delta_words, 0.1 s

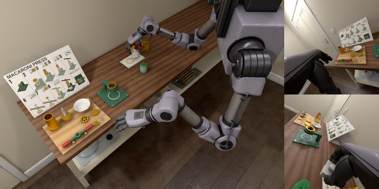R -80 856 1151, -1 100 0, -97 -1 -25, 41, tips 15 18 124, 23 74 125, 5 73 126, -12 43 56, -28 40 51. L -75 772 503, -27 96 11, 96 28 -7, 96, tips 15 12 123, 26 -105 124, 5 -106 125, -16 -106 122, -40 -102 103. Base. Camera 1854, -2 75 66, 100 3 0

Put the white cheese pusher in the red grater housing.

R right 8 up 32 away 34 ccw 9 close 15t502520496i499490498m500489497r500500500l500500500 L right 0 tipaway 0 B500500500
